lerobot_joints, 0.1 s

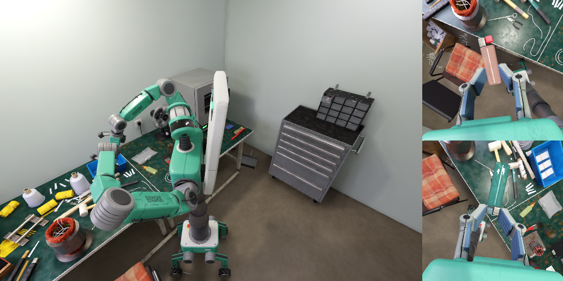R joints 160 0 39 99 -29 -51 47, 483 -47 577, 34 3 -94, 8 -100 0, 22. L joints 148 37 63 117 116 73 -118, 431 180 583, 34 -5 -94, -14 -99 0, 23. Torso joints 426. Base. Camera -116 836 1351, 1 -79 -61, -100 -1 -1
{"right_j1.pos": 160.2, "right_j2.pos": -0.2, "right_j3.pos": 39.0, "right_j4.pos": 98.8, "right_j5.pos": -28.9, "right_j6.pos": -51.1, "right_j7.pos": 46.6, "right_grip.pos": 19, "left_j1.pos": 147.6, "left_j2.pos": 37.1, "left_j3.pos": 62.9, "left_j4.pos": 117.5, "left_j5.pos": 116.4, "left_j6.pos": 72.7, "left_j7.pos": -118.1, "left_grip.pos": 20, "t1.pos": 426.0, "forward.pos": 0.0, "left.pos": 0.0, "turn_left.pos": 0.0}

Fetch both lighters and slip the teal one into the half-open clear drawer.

{"right_j1.pos": 164.3, "right_j2.pos": -0.8, "right_j3.pos": 42.0, "right_j4.pos": 96.0, "right_j5.pos": -26.4, "right_j6.pos": -57.5, "right_j7.pos": 49.3, "right_grip.pos": 0, "left_j1.pos": 152.2, "left_j2.pos": 39.0, "left_j3.pos": 63.2, "left_j4.pos": 114.3, "left_j5.pos": 120.1, "left_j6.pos": 79.5, "left_j7.pos": -117.8, "left_grip.pos": 0, "t1.pos": 424.9, "forward.pos": 0.1, "left.pos": 0.1, "turn_left.pos": 0.0}
